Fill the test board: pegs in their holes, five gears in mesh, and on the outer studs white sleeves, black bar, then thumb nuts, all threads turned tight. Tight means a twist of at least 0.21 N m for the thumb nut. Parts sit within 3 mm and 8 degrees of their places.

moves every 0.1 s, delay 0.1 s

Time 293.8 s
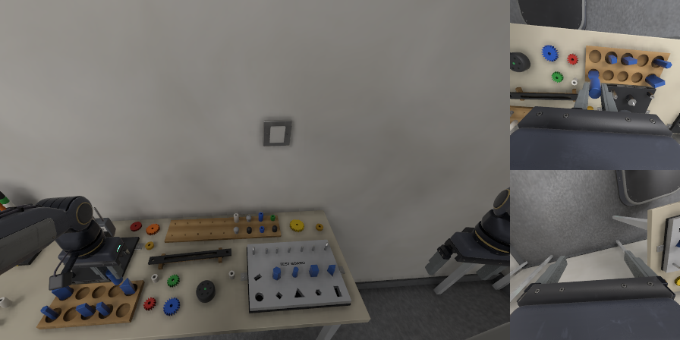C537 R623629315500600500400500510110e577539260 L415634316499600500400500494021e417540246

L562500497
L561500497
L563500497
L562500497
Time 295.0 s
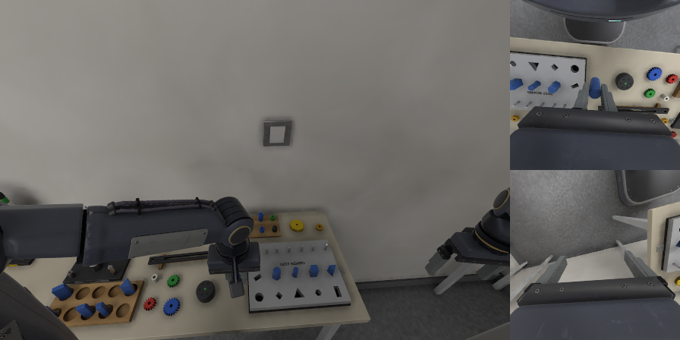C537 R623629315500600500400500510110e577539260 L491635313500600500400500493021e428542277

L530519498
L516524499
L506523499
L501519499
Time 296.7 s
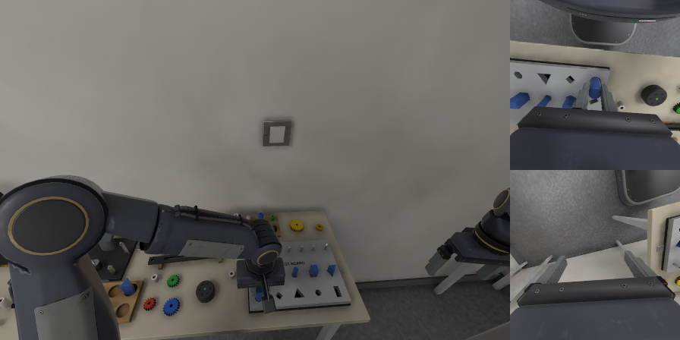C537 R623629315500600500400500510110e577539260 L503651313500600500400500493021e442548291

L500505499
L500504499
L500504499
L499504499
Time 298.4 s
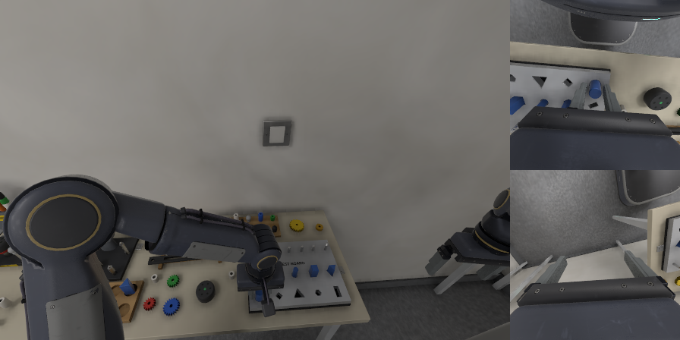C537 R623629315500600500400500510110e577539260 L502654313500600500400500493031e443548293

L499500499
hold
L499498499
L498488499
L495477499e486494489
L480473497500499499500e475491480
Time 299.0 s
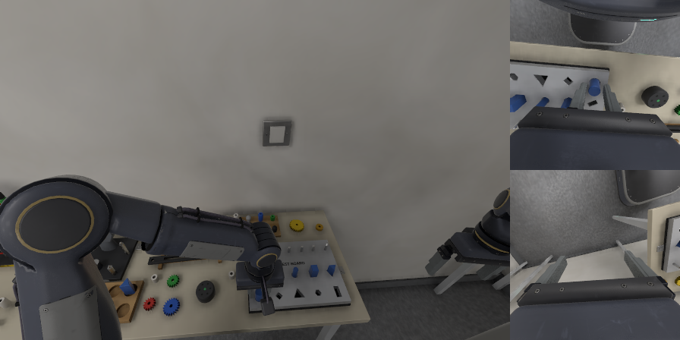C537 R623629315500600500400500510110e577539260 L502651313500600500400500493031e442548292

L463476496500498500500e466489471
L449484495500497500500
L443493495500496500500
L440498495500496500500
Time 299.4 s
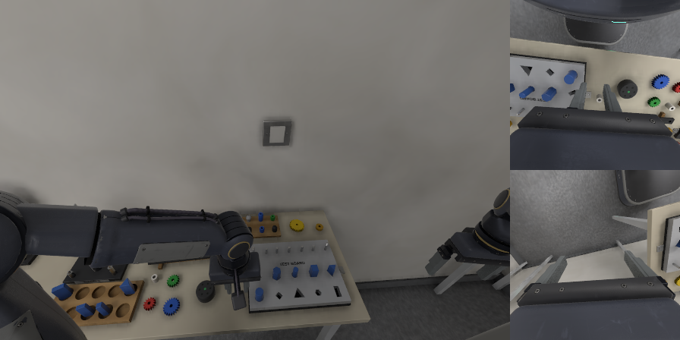C537 R623629315500600500400500510110e577539260 L485642311500600500401500489031e429543280

L438499495500496500500
L436499494500496500500
L439500494500496501500
L437500495500496501500
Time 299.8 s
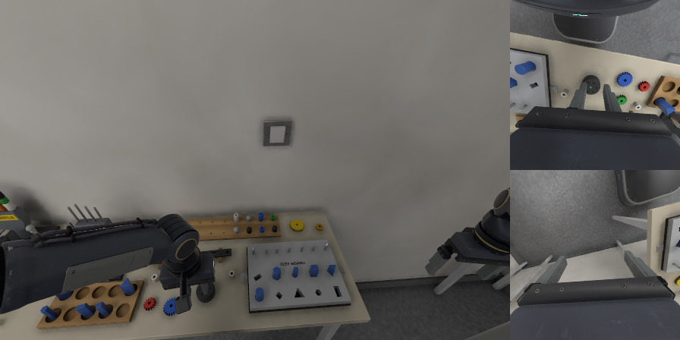C537 R623629315500600500400500510110e577539260 L459642309501600501401501483031e419540260

L437499495500496501500
L438499495500496500500
L438500495500496500500
L439500495500496501500
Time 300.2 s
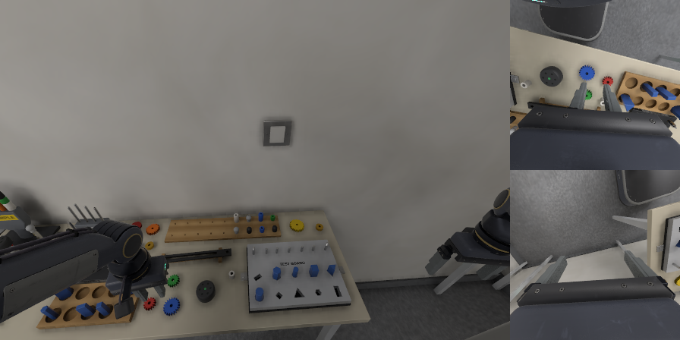C537 R623629315500600500400500510110e577539260 L429642307501600501403502477031e419539243

L438499496500496501500
L438500496500496501500
L440501496500496501500
L444503496500497501500
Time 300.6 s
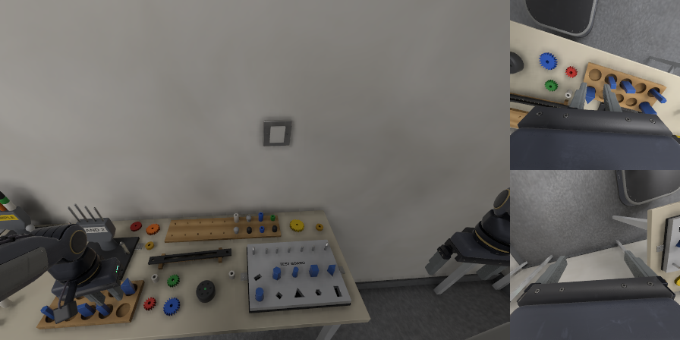C537 R623629315500600500400500510110e577539260 L404642305501600501404501471031e419539242

L451505497500497501500
L466507498
L480509499
L491506499500499500500
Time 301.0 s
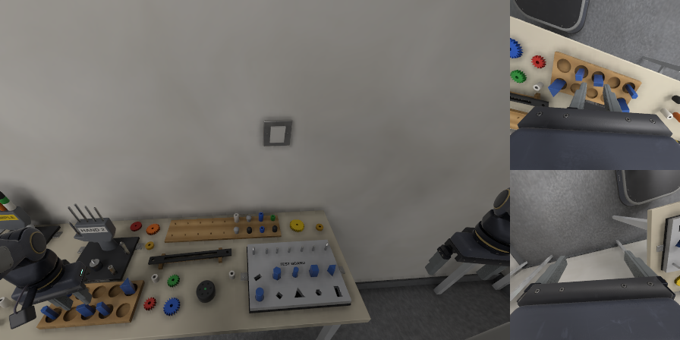C537 R624629315500600500400500510110e577539260 L388645304501600501405501468031e416540247

hold
hold
hold
hold
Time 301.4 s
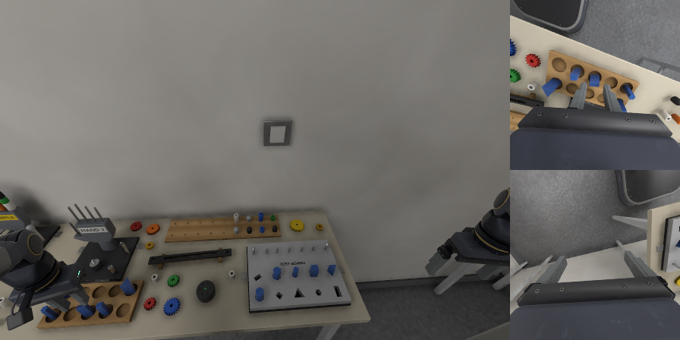C537 R623629315500600500400500510110e577539260 L388646304501600500405501467031e416540248

hold
L501500500
L502500500
L501500500
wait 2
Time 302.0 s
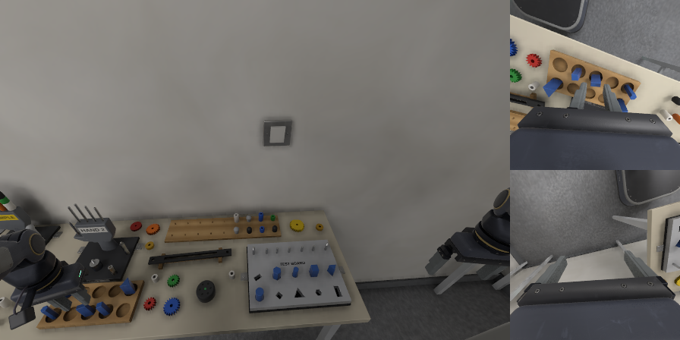C537 R623629315500600500400500510110e577539260 L388646304501600501405501468031e416540248

L500505499500500501500
L500511499
L499515499499501501500
L499515499
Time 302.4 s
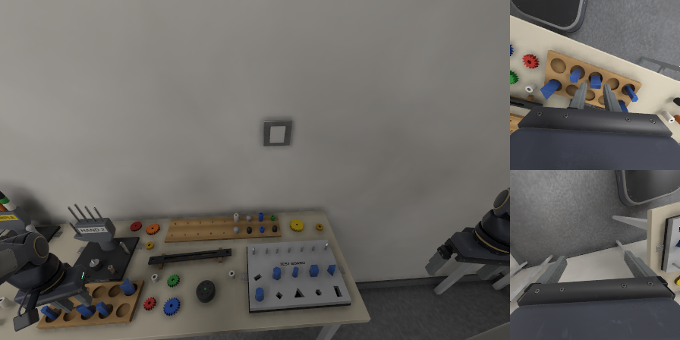C537 R623629315500600500400500510110e577539260 L388650304500600500405500468031e414541250

L500513499500500500500
L500511499501500500469
hold
L500502499500500500500
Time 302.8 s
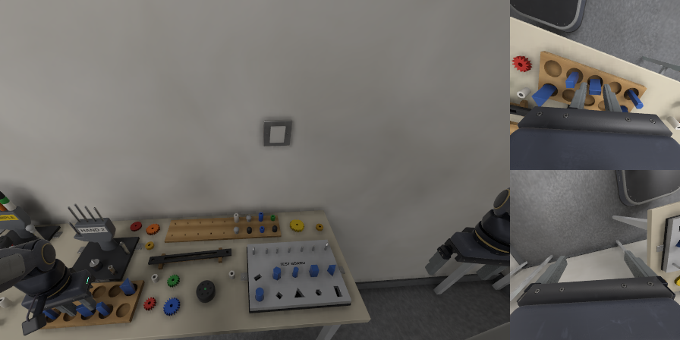C537 R624629315500600500400500510110e577539260 L388655304500600500405500468031e413542253

hold
hold
hold
L500497500
L500488500
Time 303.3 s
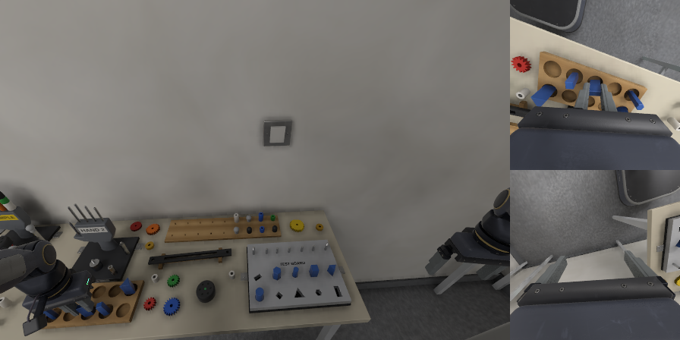C537 R624629315500600500400500510110e577539260 L388655304500600500405500468020e413542253

L500476500
L502466499
L507460500
L522466503500498500500
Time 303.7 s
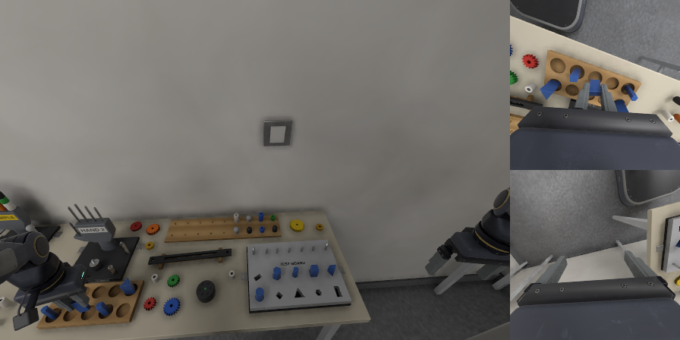C537 R624629315500600500400500510110e577539260 L388646304499600500405499468020e416540248

L539474507500497500500
L551486510500497500500
L557494511500496499500
L561499511500496499500
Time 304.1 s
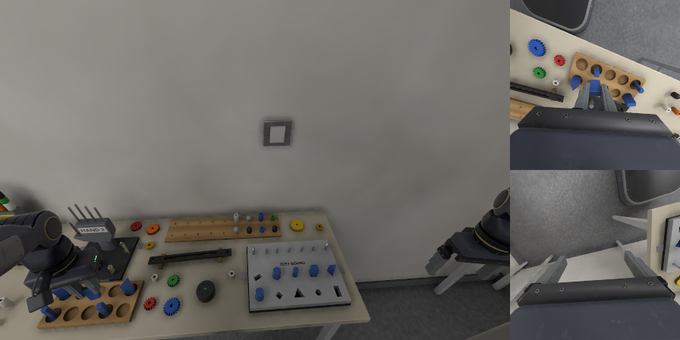C537 R623629315500600500400500510110e577539260 L403635307499600500406499465020e420539240

L561500511500496499500
L562500511500496499500
L562500512500496499500
L561500512500496499500
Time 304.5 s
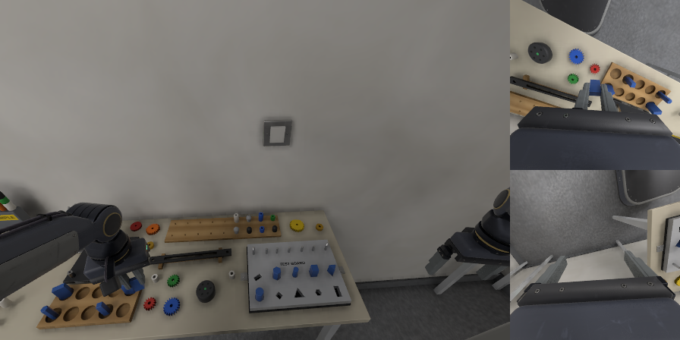C537 R623629315500600500400500510110e577539260 L429634312499600500409499459020e418539244

L562500512500496499500
L561500511500495499500
L561500511500495499500
L561500512501496499500e512507547
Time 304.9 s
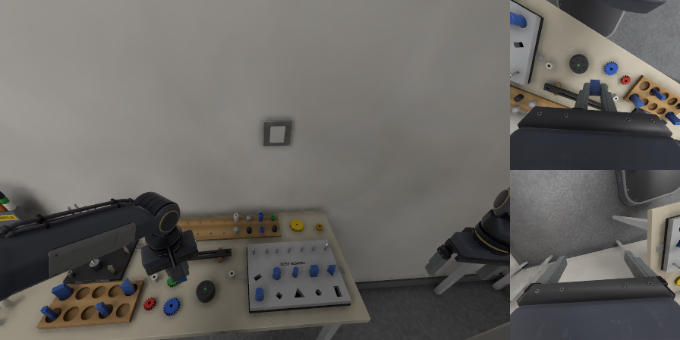C537 R623629315500600500400500510110e577539260 L458634318499600499412499453020e419541263

L561500512501496499500
L561500511500496499500
L558501510500496500500
L552507509500496500500
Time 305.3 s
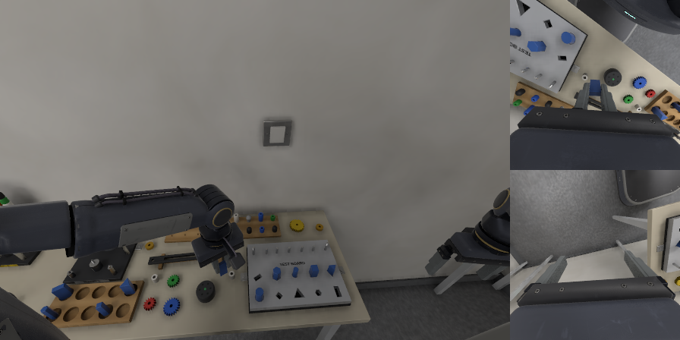C537 R623629315500600500400500510110e577539260 L481635322499600499414499448020e426543278

L544513508501497499500
L530519506501498499500
L516523503
L506523501
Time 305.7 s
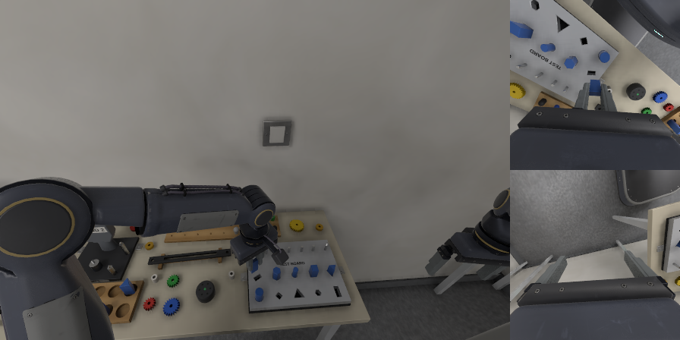C537 R623629315500600500400500510110e577539260 L500640326499600500417499445020e439548291

L501519499
L499511499
hold
hold
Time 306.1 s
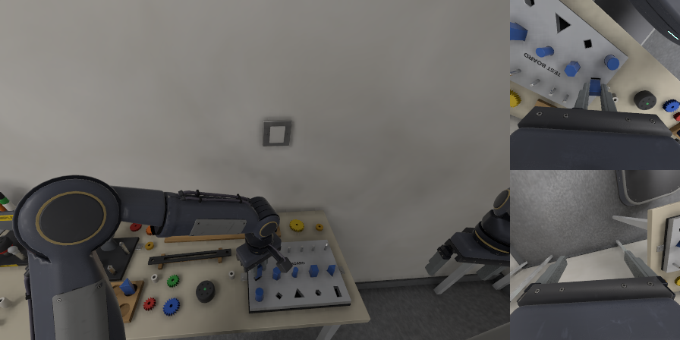C537 R623629315500600500400500510110e577539260 L502648326499600500417499444020e442550295

hold
hold
hold
L498499498
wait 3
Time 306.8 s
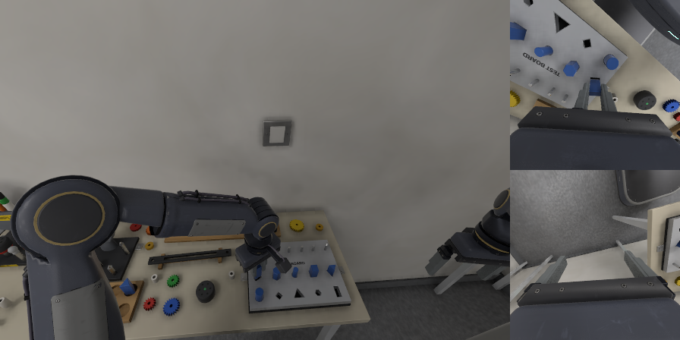C537 R623629315500600500400500510110e577539260 L501648326499600500417499444020e442550295

L499500499
L500503499
L500505499
L500505499
L499505499
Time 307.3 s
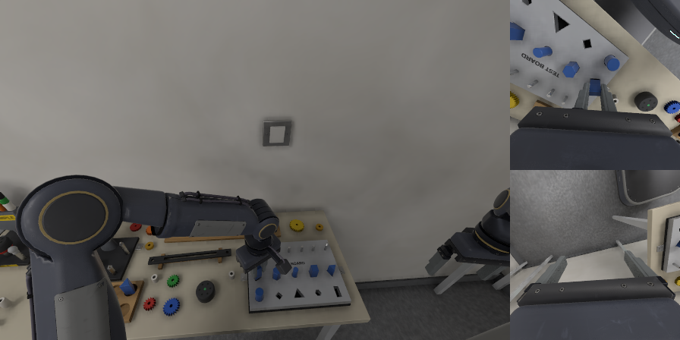C537 R623629315500600500400500510110e577539260 L502650326499600500417499444020e442550295

L499505499
L499505499e499504505
L499505499
L499505499
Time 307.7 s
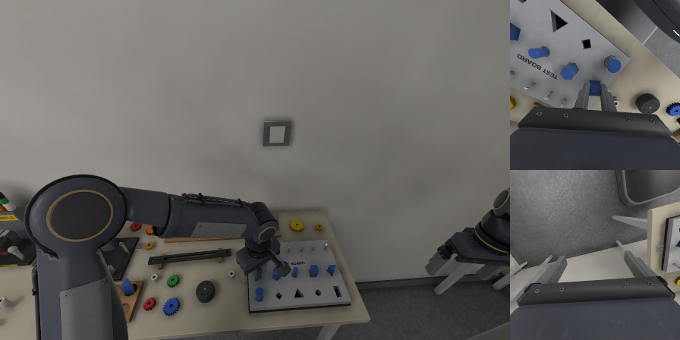C537 R623629315500600500400500510110e577539260 L501652326499600500417499444020e442551296

L500505499
L499504499500500500510
L499502499
hold
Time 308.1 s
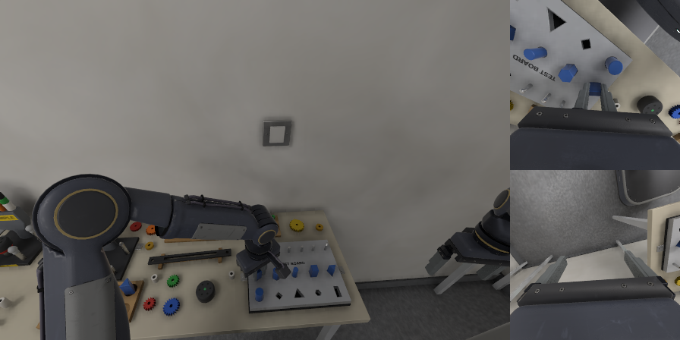C537 R623629315500600500400500510110e577539260 L501654326499600500417499444020e443552298

hold
hold
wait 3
L497487499
L493475498500501500500
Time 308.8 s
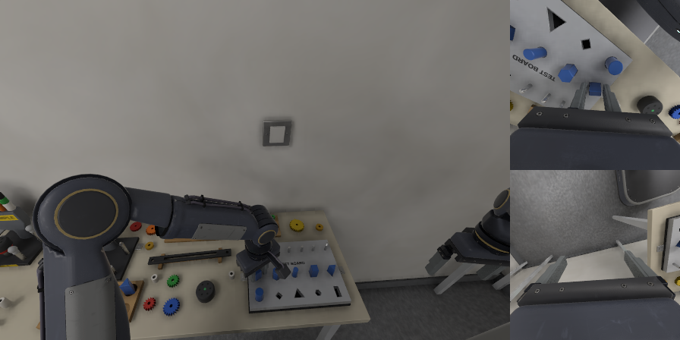C537 R623629315500600500400500510110e577539260 L501654326499600500417499444030e442551297

L477471495500504500500
L459475492500506500500
L445485490500508499500
L437493488500509500500
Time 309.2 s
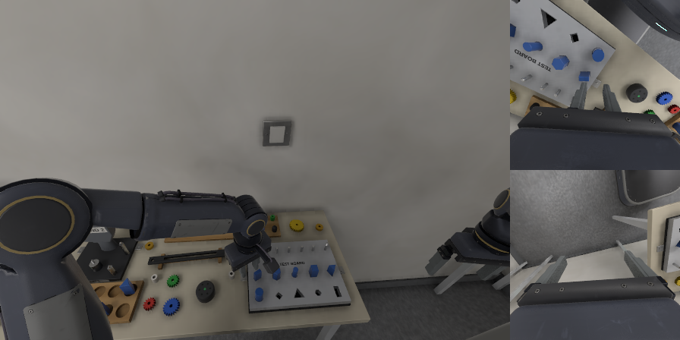C537 R623629315500600500400500510110e577539260 L489643324500600500413500450030e429546285

L436499488500509500500
L435500488500509500500
L434500488500510500500
L436500488500510501500
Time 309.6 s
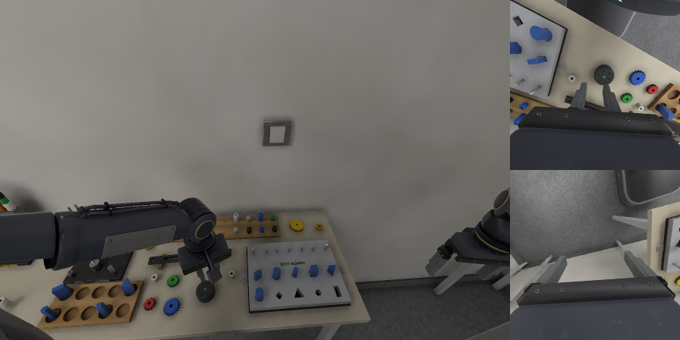C537 R623629315500600500400500510110e577539260 L465642320500600500408501461030e419543271

L433500488499510501500
L435499488499509500493
L435499488500509500500
L434500488500510501500
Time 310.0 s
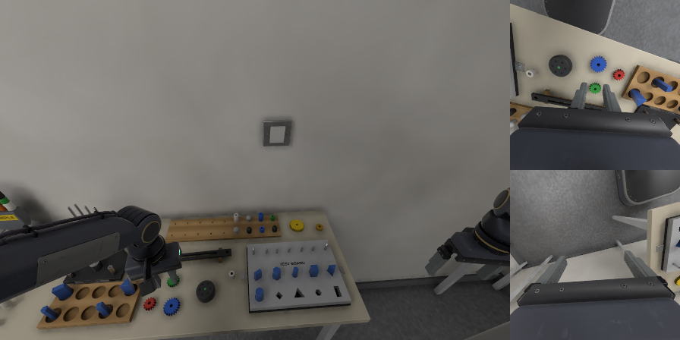C537 R623629315500600500400500510110e577539260 L438642315501600500404501474030e416541253

L435500488500510501500
L434499488500510501500
L434499489500510501500
L433500489500510501500
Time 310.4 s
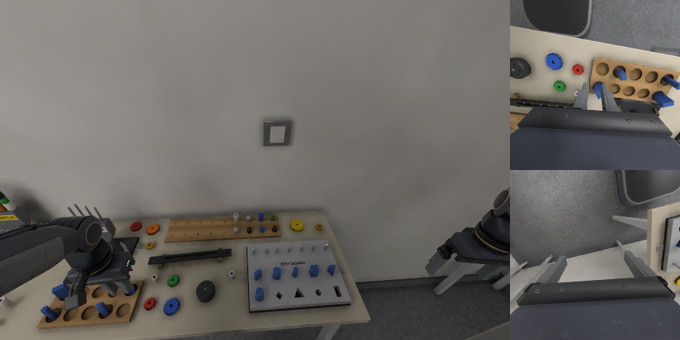C537 R623629315500600500400500510110e577539260 L407642309501600500401501489023e417540246

L433500489500510500500
L436500489500510500500
L440502489500509501500
L450505491500508501500
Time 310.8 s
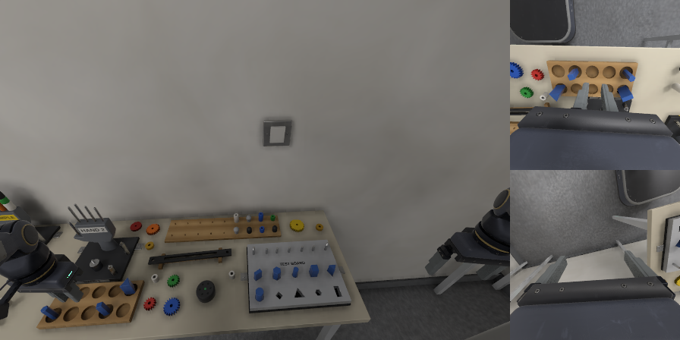C537 R624629315500600500400500510110e577539260 L379642305501600500400501503023e413542250

L464508493500506501500
L478510496
L490507498500502500500
L497502499500501500500
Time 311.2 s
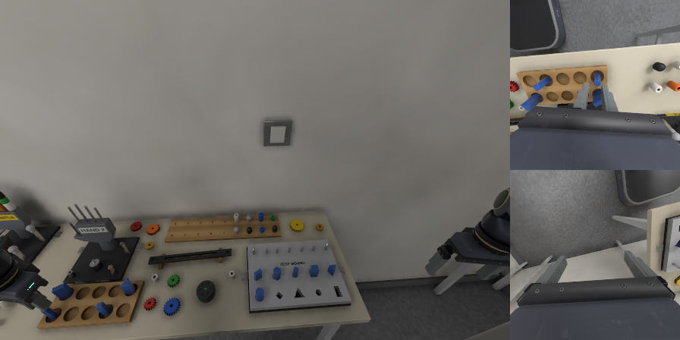C537 R624629315500600500400500510110e577539260 L366645302501600500401501510023e409544253

hold
hold
hold
hold
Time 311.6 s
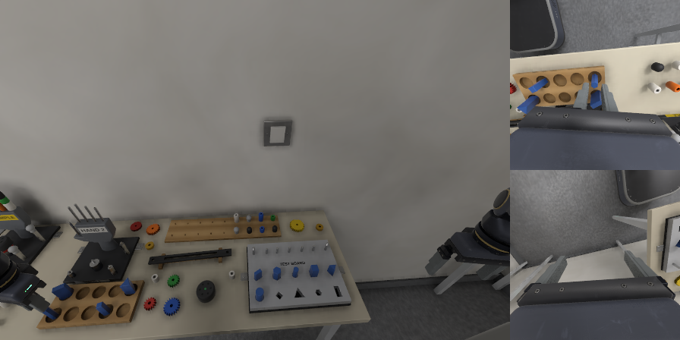C537 R624629315500600500400500510110e577539260 L365646302501600499401501511023e408544254

L502499500
hold
hold
hold
L500506500501499501500
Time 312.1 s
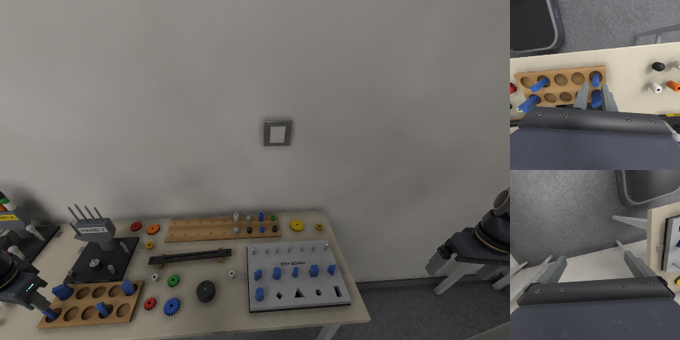C537 R624629315500600500400500510110e577539260 L366646302501600500401501511023e409544254

L500511500501498501500e494503500
L500514499
L499515499
L500514499
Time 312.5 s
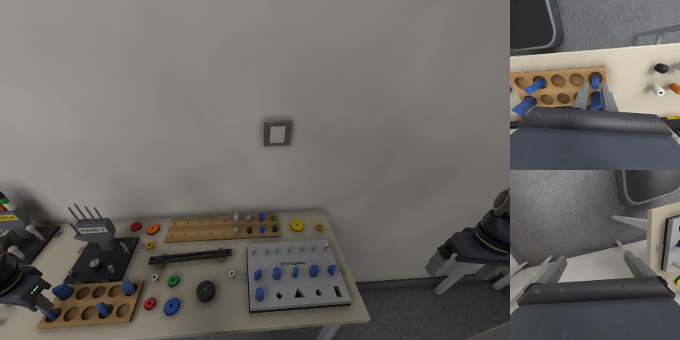C537 R624629315500600500400500510110e577539260 L366651303500600500400500509023e406546255

L500511499500500500477
L500506499
hold
hold
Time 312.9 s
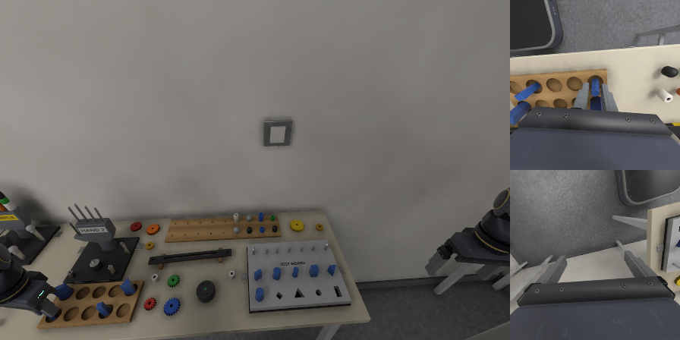C537 R624629315500600500400500510110e577539260 L366655303500600500400500509017e405547256

hold
hold
L500497499
L500487500
L501475500
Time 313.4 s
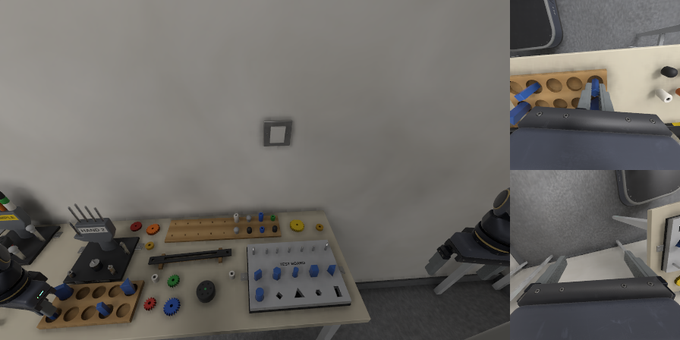C537 R624629315500600500400500510110e577539260 L366654302500600500400500509013e405546256

L504464500
L509459500
L526466501500501500500
L544476502500503500500
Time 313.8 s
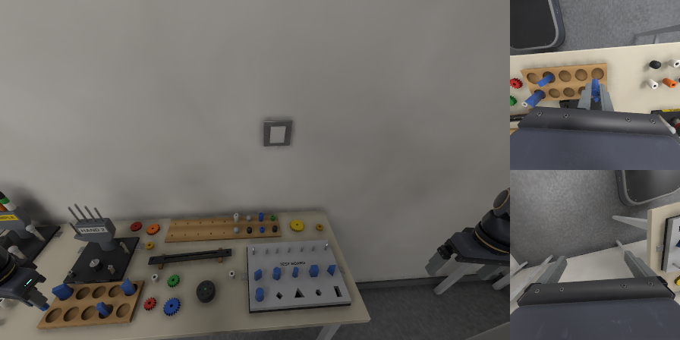C537 R624629315500600500400500510110e577539260 L371638303500600500400500510013e413541249

L557487503500504500500
L562496503500504499500
L564500504500503499500
L566500504500503499500
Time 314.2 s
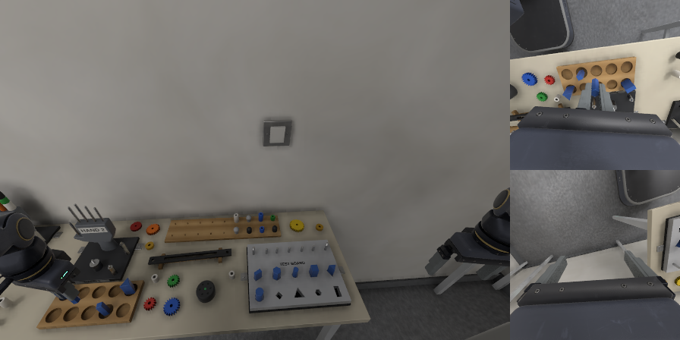C537 R623629315500600500400500510110e577539260 L396635305499600500401499515013e421539240

L565499504500504499500
L565500504500504499500
L565500504500504499500
L565500505500504499500
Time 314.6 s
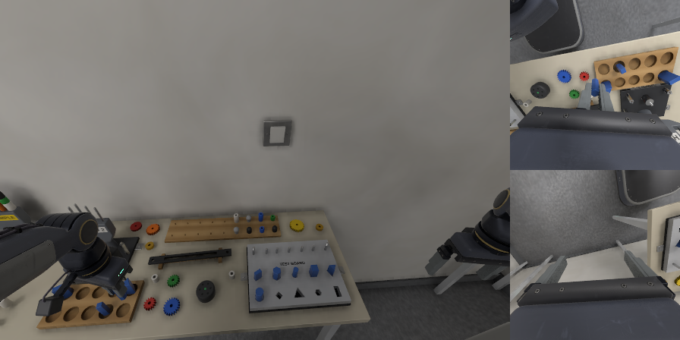C537 R623629315500600500400500510110e577539260 L424634307499600501402499521013e421539238

L566500505500504499500
L566500505500504499500
L565500504500504499500
L566500505500504499500
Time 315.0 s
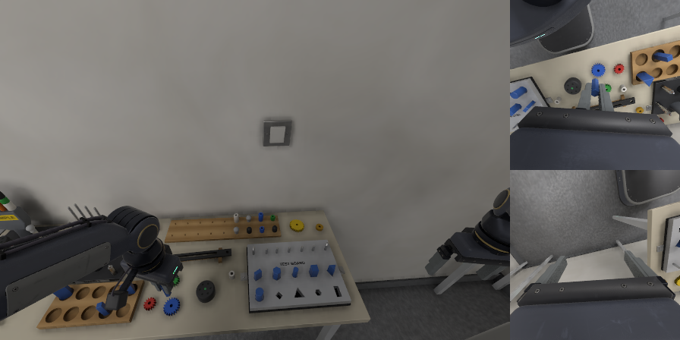C537 R623629315500600500400500510110e577539260 L452634309499600500404499527013e417540249

L565500505500503499500
L567500505500503499500e506510560
L567500504500504499500
L565500504500504499500
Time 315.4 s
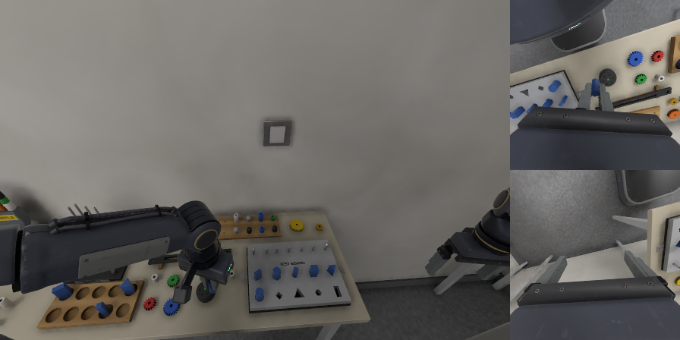C537 R623629315500600500400500510110e577539260 L479634311499600500405499531013e420543272

L567499504500504499500
L565499504500504499500
L565500504500504499500
L564500504500504499500
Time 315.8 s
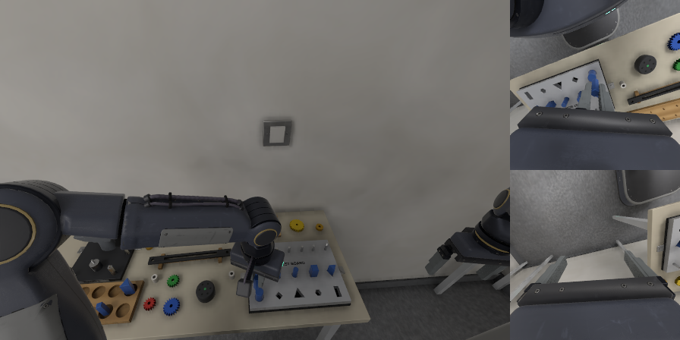C537 R623629315500600500400500510110e577539260 L504634313499600500407499536013e432547288

L563500504501503499500e551517527
L563501504501503499500
L556505504500503499500
L548511503500503500500
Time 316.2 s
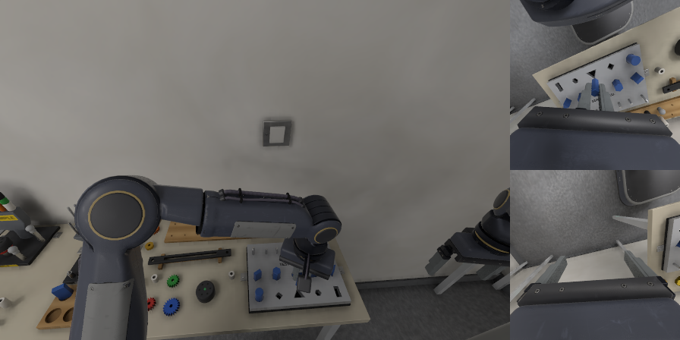C537 R623629315500600500400500510110e577539260 L531635315499600500409499541013e455554300

L534519503501503499500
L520524502501502499500
L507523501
L501519500
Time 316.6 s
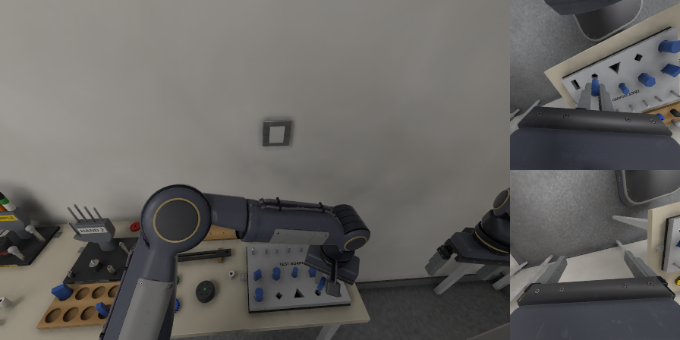C537 R623629315500600500400500510110e576539260 L544645316500600500410500544013e471562304

L499511499
L499503499
hold
hold
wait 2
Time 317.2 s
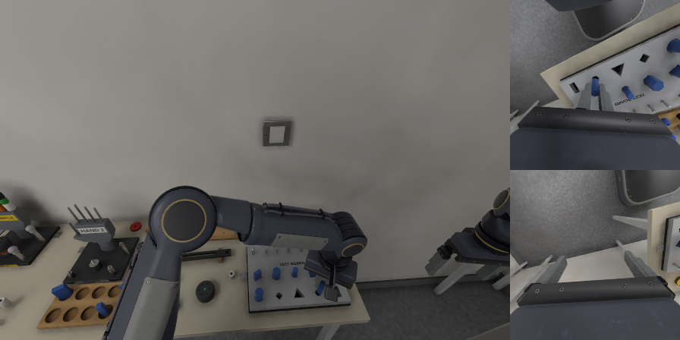C537 R623629315500600500400500510110e576539260 L544648316500600500410500544013e471563305

L498499499
hold
L498499499
hold
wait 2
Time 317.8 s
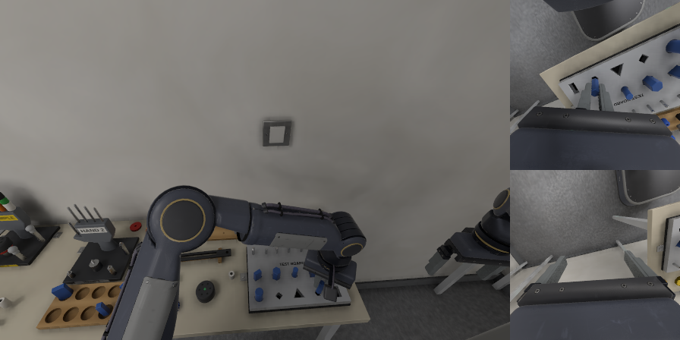C537 R623629315500600500400500510110e576539260 L544648316500600500410500544013e471563305

L499502498500499500500
L499504498
L500505499
L500505499
L499505499
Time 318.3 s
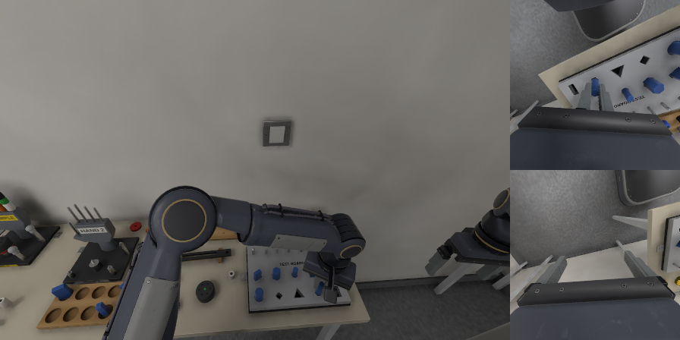C537 R623629315500600500400500510110e576539260 L544650316500600500410500543013e472563305

L499505499e500505504
L499506499
L499505499
L499505499
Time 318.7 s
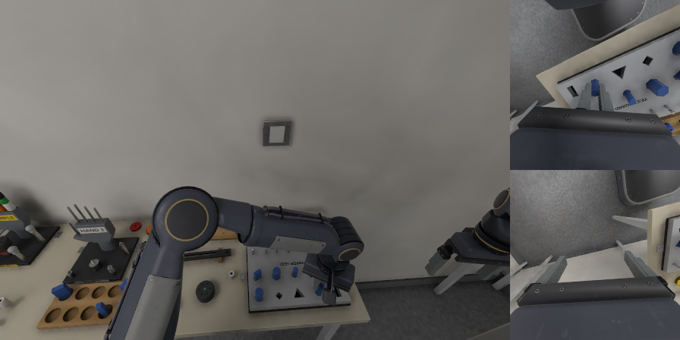C537 R623629315500600500400500510110e576539260 L544652316500600500410500543013e472565306

L499505499500500500510
hold
hold
hold
